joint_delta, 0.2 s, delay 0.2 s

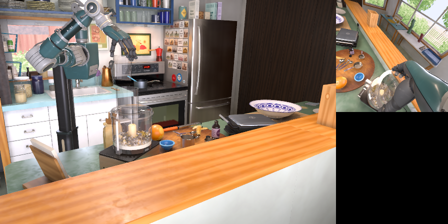R joints 112 89 -72 97 90 -93 29, 437 -461 529, 4 22 -97, 96 -29 -3, 96, tips 15 -15 121, 21 102 126, 4 93 126, -13 92 122, -28 93 108. Torso joints 915. Base. Camera 753 -1623 612, -10 96 -27, 99 10 1

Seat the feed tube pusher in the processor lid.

R482477505367507517430480t498510502i498488503m501490499r500500500l500501500 B500500500
